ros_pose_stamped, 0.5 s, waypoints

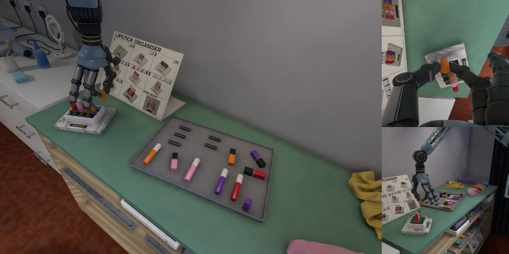R 689 162 158, -5 0 -100, -100 0 5, 14, tips 0 -21 175, 30 95 176, 0 17 177, -30 101 174. Camera 224 -422 581, 70 30 -65, 45 -89 8
pose: {position: {x: 0.6889, y: 0.1615, z: 0.1584}, orientation: {x: 0.707, y: -0.707, z: -0.020, w: 0.016}}
gripper: {position: 0.0145}
thumb: {thumb_x: 0.0000, thumb_y: -0.0212, thumb_z: 0.1750}
index: {index_x: 0.0303, index_y: 0.0950, index_z: 0.1764}
middle: {middle_x: 0.0000, middle_y: 0.0166, middle_z: 0.1775}
ring: {ring_x: -0.0303, ring_y: 0.1010, ring_z: 0.1741}

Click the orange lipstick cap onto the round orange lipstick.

pose: {position: {x: 0.6582, y: 0.2355, z: 0.1562}, orientation: {x: 0.707, y: -0.706, z: -0.022, w: 0.017}}
gripper: {position: 0.0000}
thumb: {thumb_x: 0.0000, thumb_y: -0.0073, thumb_z: 0.1697}
index: {index_x: 0.0303, index_y: 0.0945, index_z: 0.1767}
middle: {middle_x: 0.0000, middle_y: -0.0052, middle_z: 0.1676}
ring: {ring_x: -0.0303, ring_y: 0.1006, ring_z: 0.1743}
